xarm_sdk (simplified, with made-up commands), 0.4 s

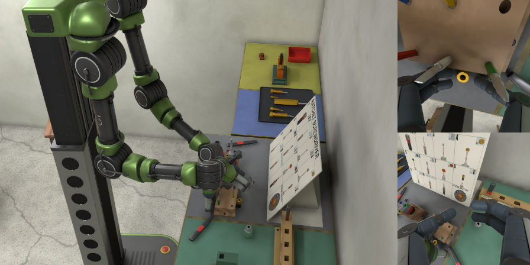R 520 -201 1102, 70 32 -64, 42 -91 0, 23, tips 0 -21 130, 12 20 130, -12 20 130. L 390 -88 856, 1 16 -99, -8 -98 -16, 33, tips 0 26 130, 12 -24 130, -12 -25 130. Base. Camera 424 -1361 2223, -4 78 -62, 100 4 -2
right.set_servo_cartesian([520.1, -200.8, 1102.0, -179.7, -50.0, 24.5])
right.set_gripper_position(158)
right.move_thumb(0.0, -20.9, 129.8)
right.move_index(11.5, 19.6, 130.1)
right.move_middle(-11.5, 19.7, 130.1)
left.set_servo_cartesian([389.7, -87.7, 855.7, -170.5, 0.0, -4.9])
left.set_gripper_position(223)
left.move_thumb(0.0, 25.5, 129.7)
left.move_index(11.5, -24.4, 130.5)
left.move_middle(-11.5, -25.0, 130.3)
base.move(0.0, 0.0, 0.0)

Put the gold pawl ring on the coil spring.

right.set_servo_cartesian([519.9, -200.7, 1102.0, -179.7, -50.0, 24.5])
right.move_thumb(0.0, -20.9, 129.9)
right.move_index(11.5, 19.7, 130.0)
right.move_middle(-11.5, 19.8, 130.0)
left.set_servo_cartesian([390.1, -87.9, 850.8, -170.6, -0.1, -4.9])
left.set_gripper_position(230)
left.move_thumb(0.0, 26.7, 129.9)
left.move_index(11.5, -24.5, 130.4)
left.move_middle(-11.5, -25.1, 130.2)
base.move(0.1, -0.1, 0.0)
